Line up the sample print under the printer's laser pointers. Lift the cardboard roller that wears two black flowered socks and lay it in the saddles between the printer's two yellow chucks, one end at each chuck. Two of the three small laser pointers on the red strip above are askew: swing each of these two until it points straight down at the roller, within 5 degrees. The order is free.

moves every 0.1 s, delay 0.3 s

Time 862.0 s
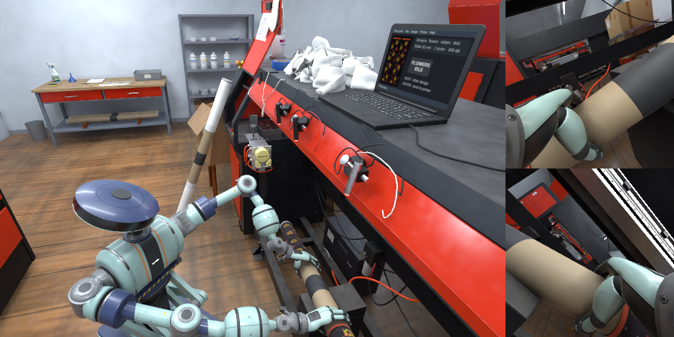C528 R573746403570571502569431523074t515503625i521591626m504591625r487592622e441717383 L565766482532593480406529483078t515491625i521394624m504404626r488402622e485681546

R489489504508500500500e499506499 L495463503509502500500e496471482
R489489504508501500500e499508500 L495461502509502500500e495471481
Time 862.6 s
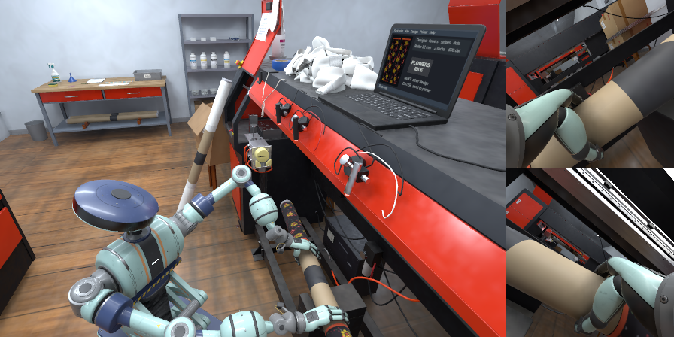C528 R571741404569571513570430510074t514503624i521591626m504591625r488592622e439721376 L562748485530595497405530488078t514492625i521394624m505404626r488402622e479665543

R475470499 L478465497504502499500
R475471499501500499500 L479468497
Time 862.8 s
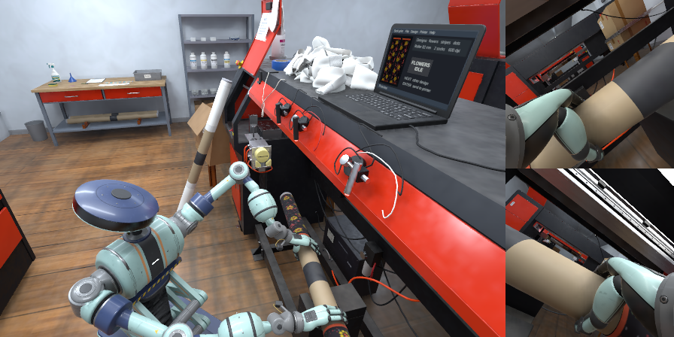C528 R568739404569570516570429505074t514503624i521591626m504591625r488592622e436724371 L560740485530595501405530491079t514493625i521394624m505404626r487403622e475660543

R480476500t504533497r500495500 L482474497e492486493
R485482501500501499500 L486480498e496489492
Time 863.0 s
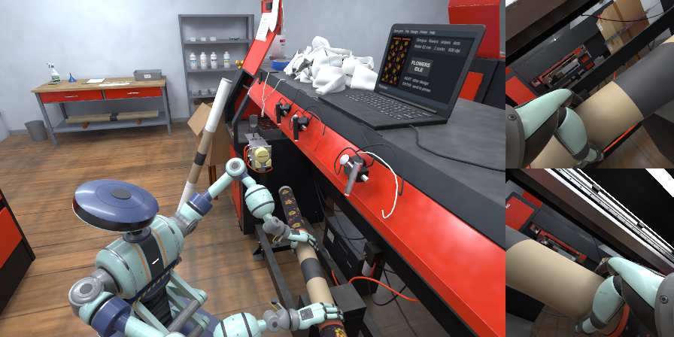C528 R565735403570570517570429504074t514503624i521591626m504591625r488592622e435724369 L557735485530595503405530491079t514493625i521394624m505404626r487403622e474658544

R491488502 L492488499501502500500t498465493i502514504e501493491
Le504497491
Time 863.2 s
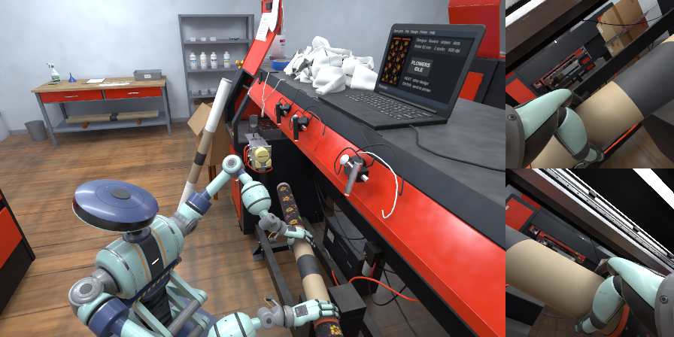C528 R559728402570570517570429503074t514503624i521591626m504591625r488592622e432724361 L552728484531595504405531492079t514493625i521394624m505404626r487403622e469654545

hold
hold
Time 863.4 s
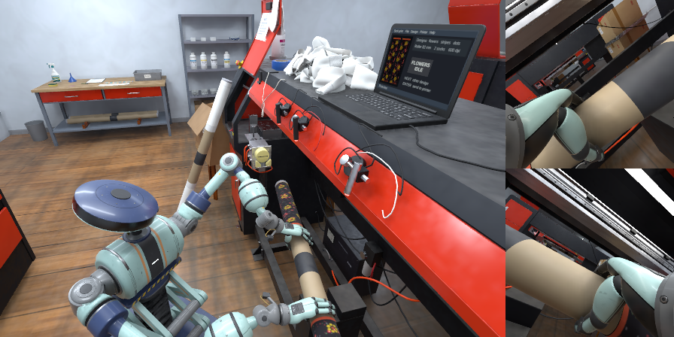C528 R557726402570570516570429503074t514503624i521591626m504591625r488592622e431725360 L550726484531595504405531492079t514493625i521394624m505404626r487403622e467653545

R497486502501500498500 L497485500501502499500
R497476503501500496500 L497475500502502497500
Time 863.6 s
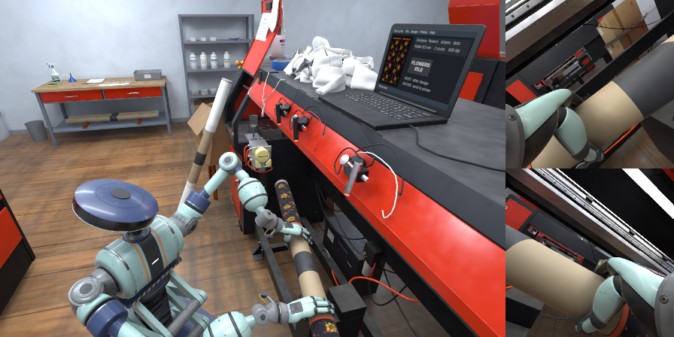C528 R557726402570570516570429503074t514503624i521591626m504591625r488592622e431725360 L550726484530595504405531493078t514493624i521395624m505404626r487403622e467653545

R497463503500500494500 L497462500502501495500
R497455503501499493500 L497453500502501494500e493491497
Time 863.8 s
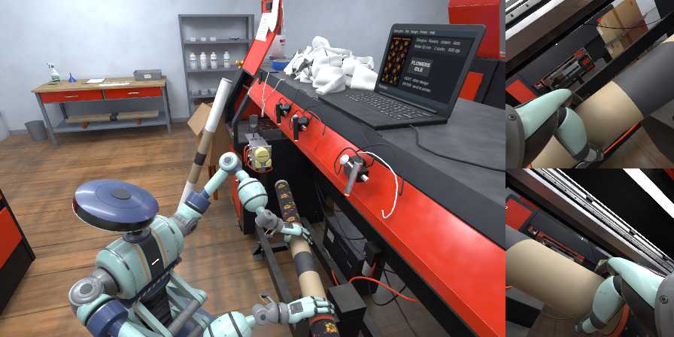C528 R557726402570570516570429503074t514502624i521591626m504591625r488592622e431724360 L550726484530595504405531493078t515492624i521394624m505404626r487403622e467653546

R497448503501499492500 L497446500502501492500e494495501
R497446503501500491500 L496445500502501492500e493493499
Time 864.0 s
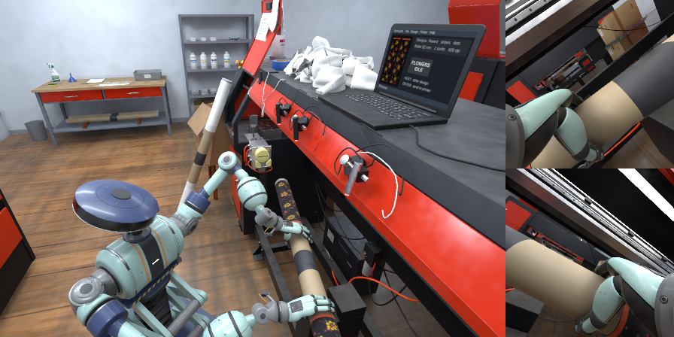C528 R557721402572568517568427503074t514502624i521591626m504591625r488592622e431722360 L550721484533594504406533493078t515492624i521394624m505404626r487403622e464651546

R497445504501500491500 L496444500502501492500e490487494
R496445503501500491500t505533497i500489501r500495500 L497444500502501492500e494492495
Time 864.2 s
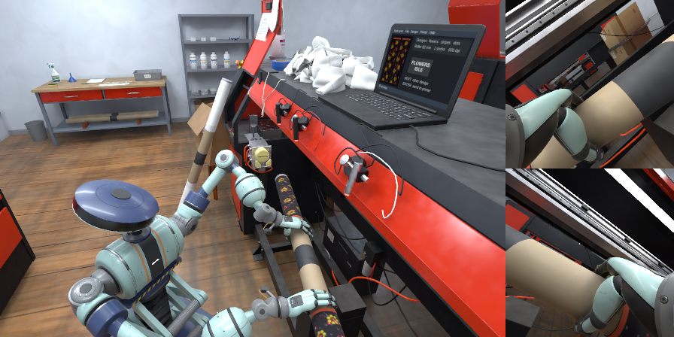C528 R557712402575564518565424503074t514502624i521591626m504591625r488592622e432718359 L550711484537593505408537493078t514492624i521394624m505404626r487403622e461650548

R496445503501500491500 L497443500502501492500e499497497
R497446504501499491500 L496445501502501492500e498493494
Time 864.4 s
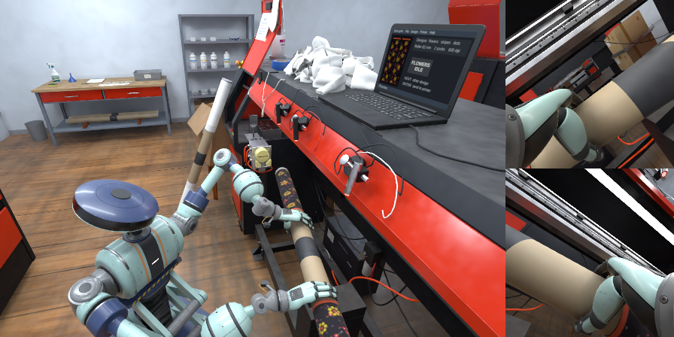C528 R557701402578560518560420502074t514502624i521591626m504591625r488592622e433714360 L550701484542590505410543493078t515492624i521394624m505404626r487403622e458648549

R497447504501499492500 L496446500502501492500e495487489
R496451503501500492500 L495449499502501493500t499465494i502513504r501502500e499491490
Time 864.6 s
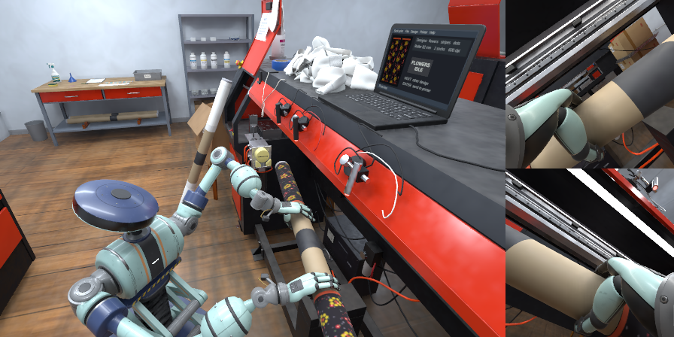C528 R557690402581555518556417502074t515502624i521591626m504591625r487592622e433710360 L550689484547588506412548493078t514492624i521394624m505404626r487403622e456648550

R496461504501500493500 L496460499502501494500e507499493
R497473505 L497472500502501496500e508500493
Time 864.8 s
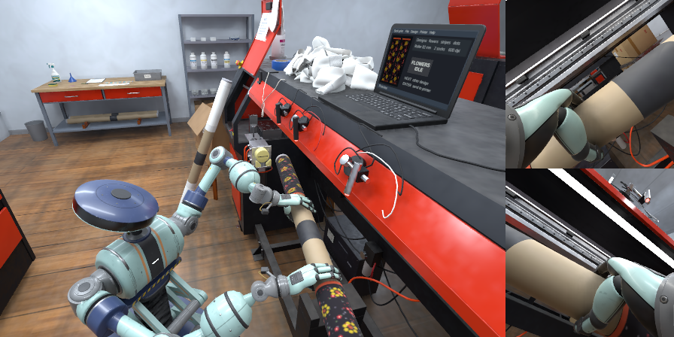C528 R558682402583552519552415502074t515502624i521591627m504591625r487592622e434707361 L550682484551586506414551493078t514492624i521394624m505404626r487403622e455647551

R497484504500500497500 L497484500e506497491
Le506496490
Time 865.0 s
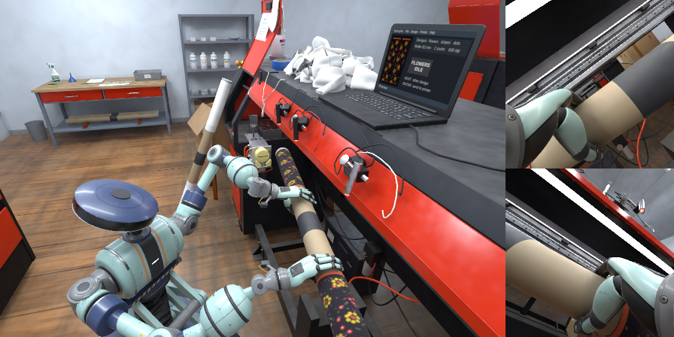C528 R558671402586546520547412501074t515502624i521591627m504591625r487592622e434701363 L550670484556583507418556493078t514492624i521395624m505404626r487403622e454646551

hold
L497495500
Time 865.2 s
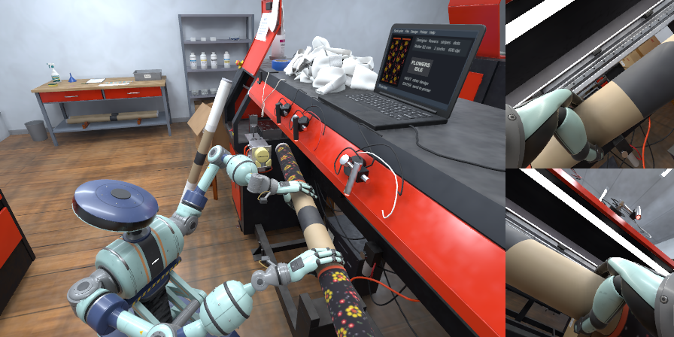C528 R558667402587545520546411501074t515502624i521591627m504591625r487592622e435700363 L550666484557582507419558493078t514492624i521395624m505404626r488403622e454647551

hold
R498497505500498499500 L494496500501499499500
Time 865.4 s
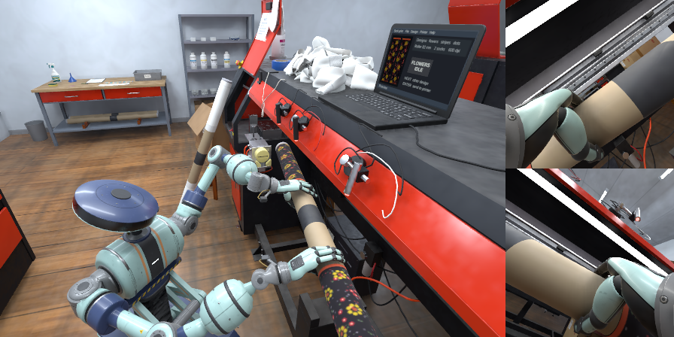C528 R558666402587544520545411501074t515502624i521591627m504591625r487592622e435700363 L550665484557582508419558493078t514492624i521395624m505404626r488403622e454647551

R501499506500496499500 L491496500501497499500
R504500508500494500500 L489496499502496500500t500466494i501512503m499504500
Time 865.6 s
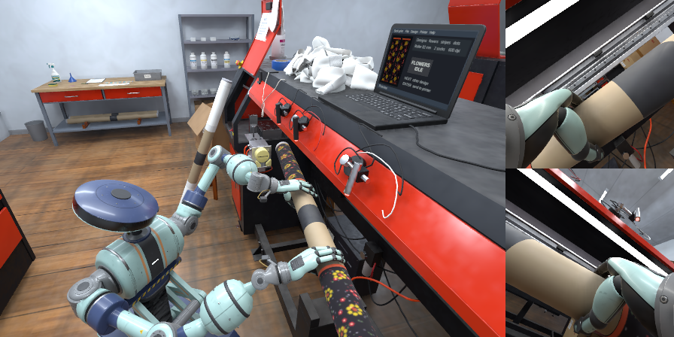C528 R558666402587544520545411501074t515502624i521591627m504591625r487592622e435700363 L550666484557581508419558493078t514492624i521395624m505404626r488403622e454647551

R505499509501493500500 L489495498502495500500e508492484
R504500512501492500500 L489494497501495499500e510494484
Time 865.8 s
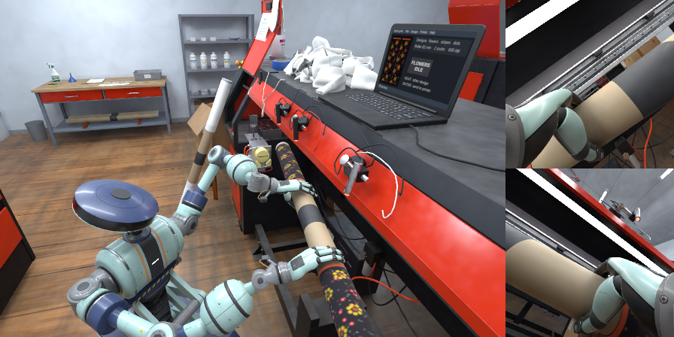C528 R559667403587544521545411502074t515502624i521591627m504591625r487591621e435699363 L549666484558581509419558492078t514492624i521395624m505404626r488403621e453646550

R503497509500493500500 L489495497501495499500e510494484
R501498504500494499500 L490499496501495500500t504466494i502509503r500504501
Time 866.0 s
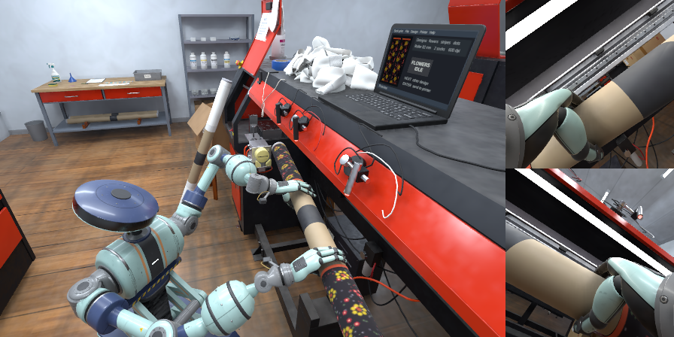C528 R561668403586545525545411504074t516502624i520591627m504591625r487591621e435695364 L548666485557581511419558489077t514492624i521396625m504404626r488402621e454645549

R499503503500495498500 L490506496501496500500e513497485
R497511503500497499500e506503511 L493512497501498499500e518506491
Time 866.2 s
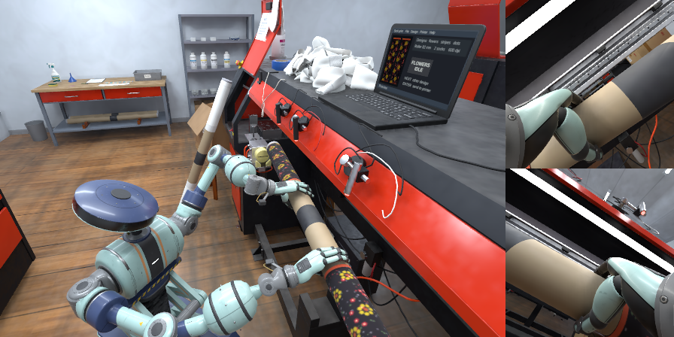C528 R563669404584545530546411506074t515502624i520591626m503591625r487591621e434687366 L546667484557581514420558485076t511491624i521397625m503403626r487402621e454645548

R496516505e506517504 L496514499e518508494
R494516504 L497514499
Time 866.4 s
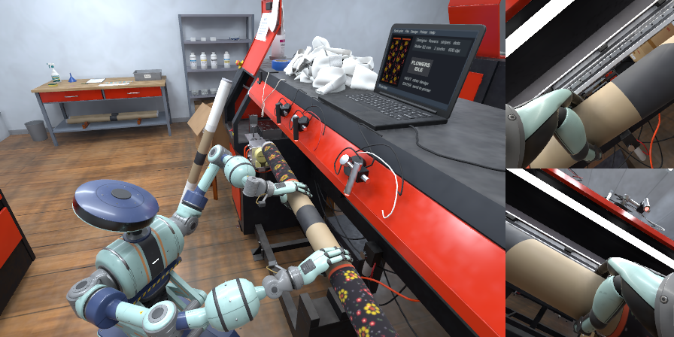C528 R565669404583545533545411508074t515502624i520591627m503591625r487591621e434682369 L544668484556581516421558482078t513491624i521394624m503403626r487402622e456644547

R493513504 L496510499501500500500
R493507505 L496505499
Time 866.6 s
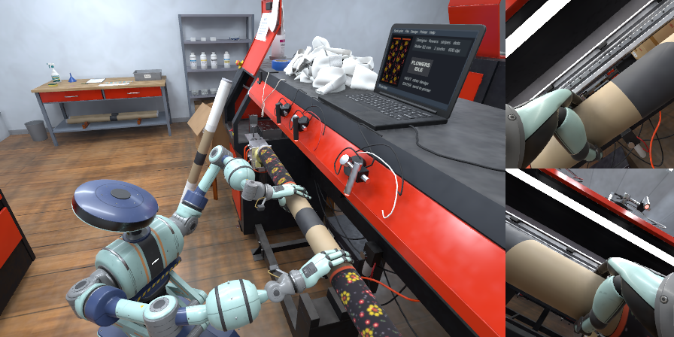C528 R565673404583544535544411509074t515502624i520591627m503591625r487591621e435685368 L544672484556581517421559481078t513492624i521393624m503404626r487403622e458647548

R494502505
hold
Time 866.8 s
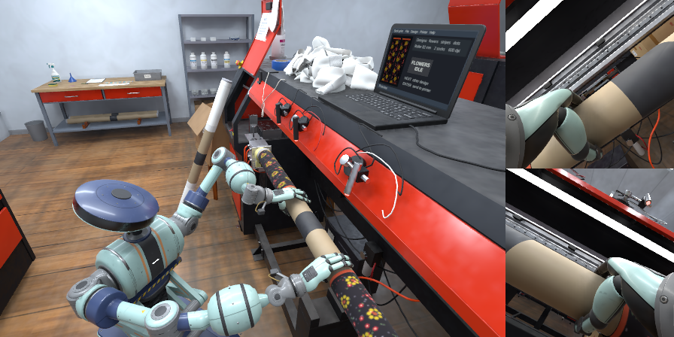C528 R565677404583545535544411509074t515502624i520591627m504591625r487591621e435689367 L544676484556581517421559481078t514492624i521393624m503404626r487403622e459648548

Lt503466494i500512503
R494500505t505529498i500490501m500492500r500495500 L498498500t502470496i500511503r500502500
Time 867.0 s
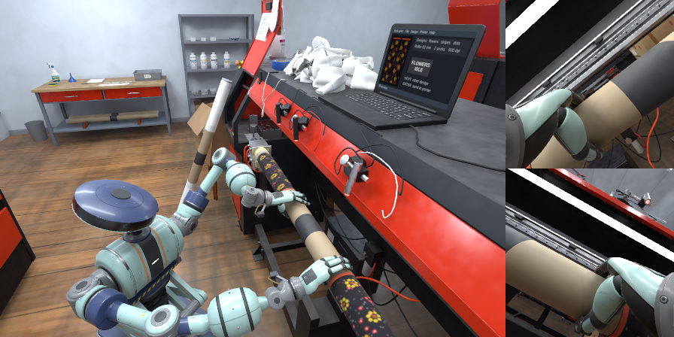C528 R565678404583544535544411509074t514503624i520592626m504591625r487592621e435690367 L543677483556581518421559481078t514492624i521394624m504404626r487403622e459648548

Rt502513500i500495500m500496500r500498500 L498497500t501486499i500505502m500502500r500501500
R493499504t500499500i500499500m500499500r501500500 Lt500499500i501501501m500499500r500499500
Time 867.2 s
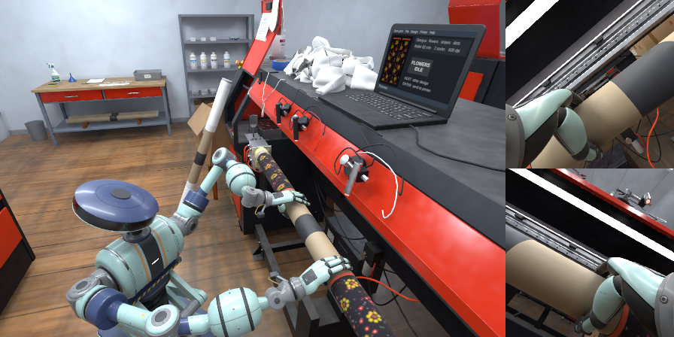C528 R565678404583544535544411509074t514503624i520592626m504591625r487592621e435689367 L543678483556581518421559481078t514492624i521393624m504404626r487403622e460648548

R492499504i500500501m501500500r500501500 L497496500t500500499
R492499503t501500500i500500501m500501500 L496496500t500500499m500499500r500499500
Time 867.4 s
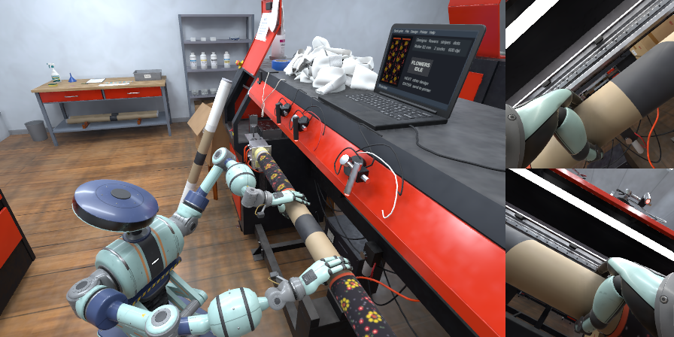C528 R565678404583544535544411509075t514503624i520593626m503592625r487593621e435690367 L544678483556581518421559481079t514492625i520393624m503404626r487403622e460648548

R493500501t501501500i500501500r500501500 L496495500500500500500t501500500m500499500r500499500
R493500500t501500501i500501500m500502500r500502500 L497496500t500501500m500498500r500498500
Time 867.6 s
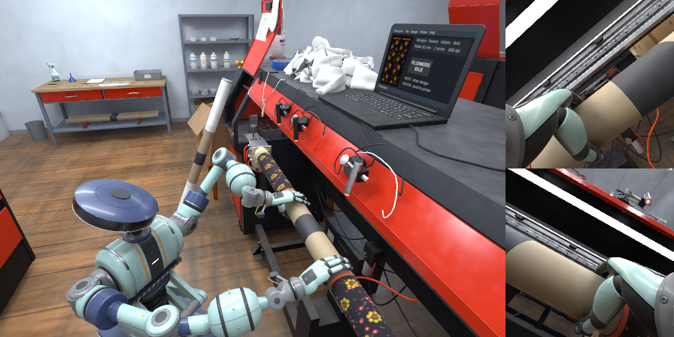C528 R565678405583544535544411509078t513500624i520593626m503592625r487593621e435690367 L543677483556581518421559481081t514494624i521393624m503402626r487402622e460648548

R491499500t501496501i500503500m500507500r500506500 L496495500t500504500m500494500r500494500
R490499499t502492500i501508499m501510500r500508500 L495493500t501507500m500492500r500493500
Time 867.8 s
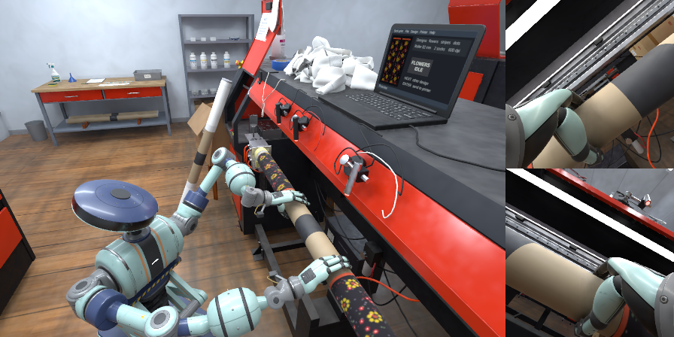C528 R564678405583544535544411509080t514499624i520594627m503593625r487594621e435690366 L543677483556581518421559481082t514495624i522394624m503401626r487401622e459648548

R487497499t501490498i501509498m500509500r500507500 L493490499t501512500m501494499
R483495498t501495499r500505500 L491487499t501511500
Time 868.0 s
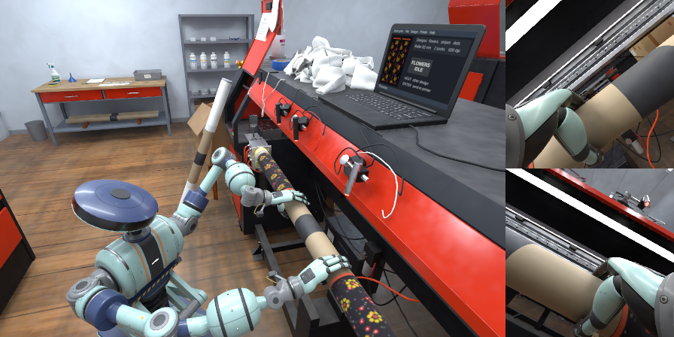C528 R564677404583544535544411509084t514497625i520596627m503596626r487596621e434691365 L542676483556581518421559481085t514496624i522394624m503399626r487399622e459648547

R474491494i500504499 L484480497t500508499
R464487490 L475472494r500499500
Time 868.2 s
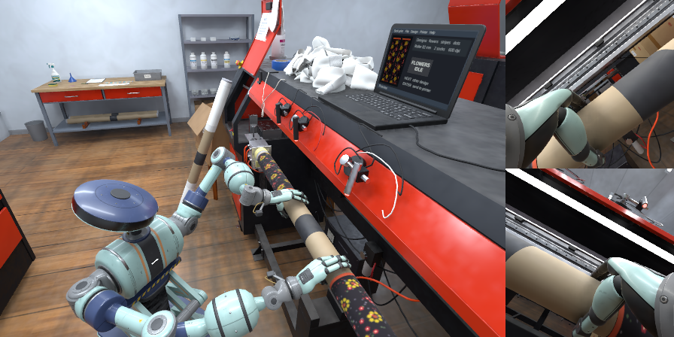C528 R562677404583544535544411509094t515493624i521600626m504602626r487601621e434692364 L542675483556581518421559481092t514501624i522394624m503395626r487395622e459647547

R456485487 L466472491t500501500e496490490
R452488487500500500500i500499500 L459477490e499493491
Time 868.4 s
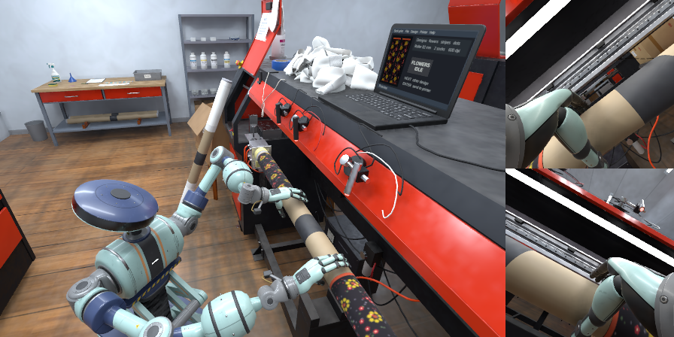C528 R557674402583544535544411508096t515489623i521604625m504604626r487604622e431695357 L538670482556581518421558481096t515510624i522394624m504393625r487394622e456645547

R453493489500500500500 L458485490
R455496491i500501500 L459490490
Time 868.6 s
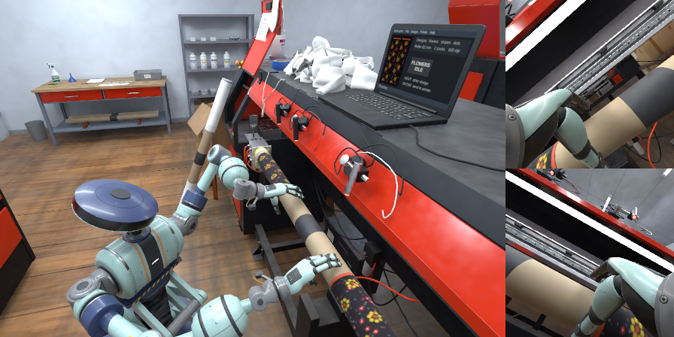C528 R548670398583544535544410508096t515489624i521604625m503605626r487604622e426698349 L531664480556581518421559482096t515511623i522394624m504393625r487393622e453643547

R463497493 L466493492m500501500
R474498496 L476496496m500502500r500501500
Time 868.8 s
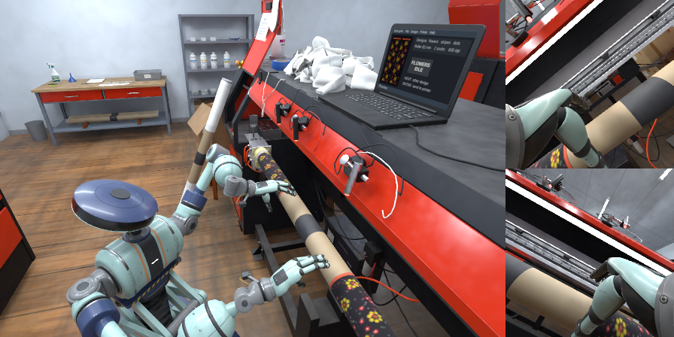C528 R539669395583544534544410508096t515489624i521601626m503605626r487604622e420702342 L522661477556581518421558482096t515511623i522394624m504393625r487393622e451642546

R487500499 L487498499r500502500
hold
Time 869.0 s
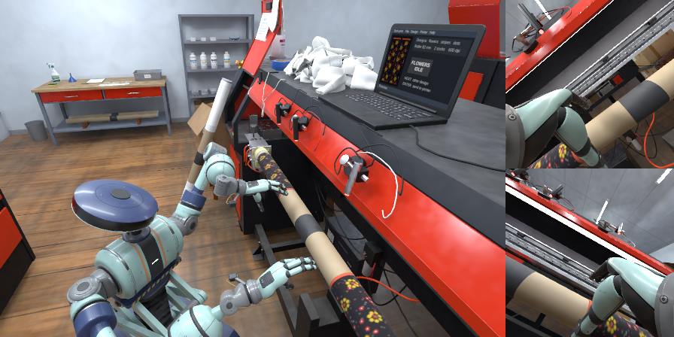C528 R530668393583543534543410508096t515489624i521602626m503605626r487604622e415704337 L514659475556581518421559482096t515511623i522394624m504393625r487393622e448639545

R498500502
hold
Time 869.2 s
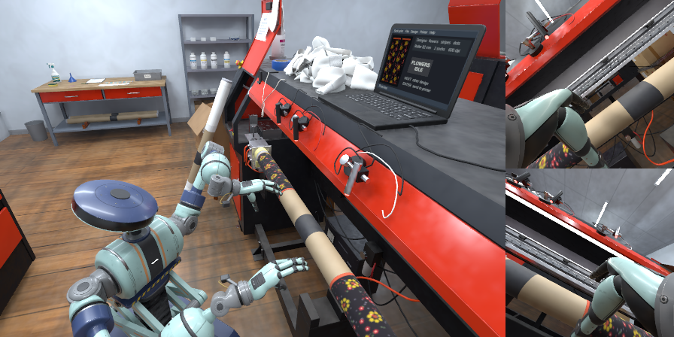C528 R527668392583544534544410508096t515489624i521603625m503605626r487604622e413705335 L511659475556581518421559482096t515511624i522394624m504395625r487394622e447638545

hold
hold
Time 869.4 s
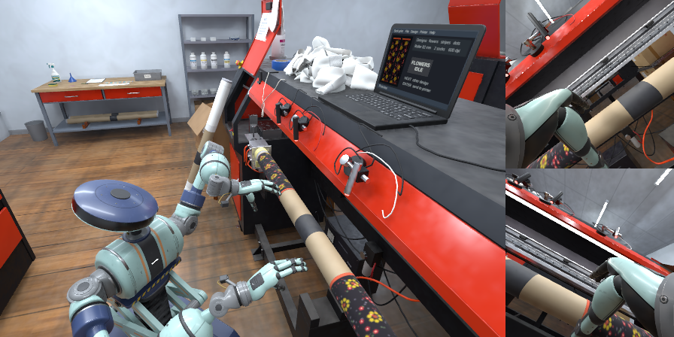C528 R527668392583544535544410508096t515489624i521603625m503605626r487604622e413704335 L511659475556581518421558482096t515511624i522394624m504395625r487395622e446638545

L499500500
L500500500
hold
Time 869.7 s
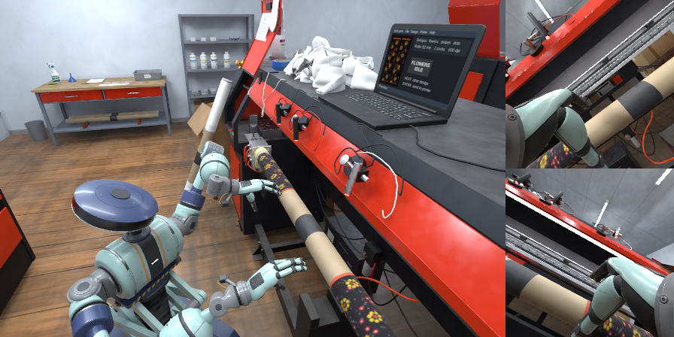C528 R527668392583544535544410508096t515489624i521603625m503605626r487604622e413704335 L511659475556581518421558482096t515511624i522394624m504395625r487395622e446638545

Li499501500
Li499502501
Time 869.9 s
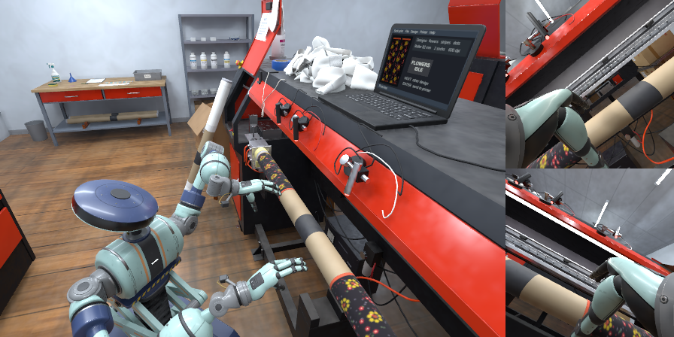C528 R527668392583544535544410508096t515489624i521603625m503605626r487604622e413704335 L512659474556581518421558482096t515511624i522394624m504395625r487395622e447638544

hold
hold
hold
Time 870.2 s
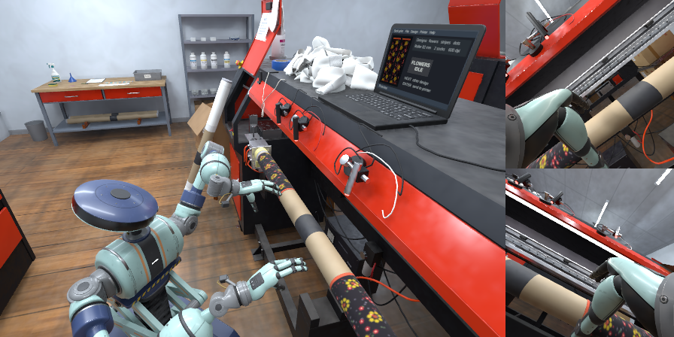C528 R527668392583544535544411508096t515489624i521603625m503605626r487604622e413704335 L512659474556581518421558482096t515511624i521395624m504395625r487395622e447638544

hold
hold
